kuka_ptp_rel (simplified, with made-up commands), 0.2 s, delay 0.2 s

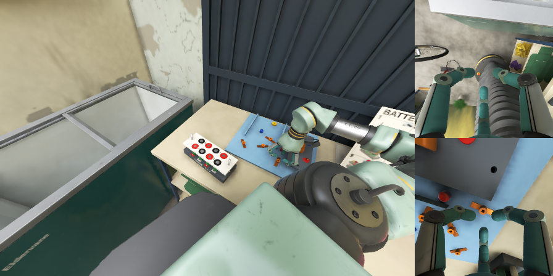R joints 104 119 -113 126 -134 103 55, 176 -536 868, 0 0 -100, -20 98 0, 32, tips 0 -24 133, 21 11 132, -21 12 132. L joints 130 63 -117 119 -106 110 -18, 391 329 1064, -1 0 -100, 83 -56 -1, 39, tips 0 28 147, 24 -14 147, -24 -14 147. Torso joints 357. Base. Head -37 47. Camera 86 -49 1391, 54 -41 -73, -60 -80 0

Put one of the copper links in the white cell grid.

R: PTP_REL {A1 0.24, A2 -0.12, A3 -1.96, A4 -0.47, A5 -0.19, A6 -1.93, A7 0.90}
R: GRIP(32.7)
L: GRIP(39.1)
